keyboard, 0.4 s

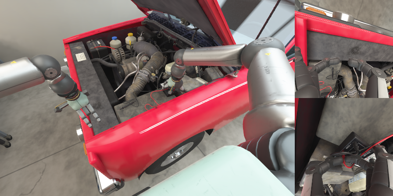R 185 602 619, 10 94 32, -91 -4 41, 2, tips 0 -11 129, 23 79 145, 0 9 131, -23 77 145. L -319 518 393, -6 96 26, -61 -24 76, 18, tips 0 19 129, 23 -103 129, 0 -17 131, -23 -103 129. Base. Head -25 48. Camera 1646, 0 74 67, 100 0 0

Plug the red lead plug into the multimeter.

R> f5 s1 x2 L> x1
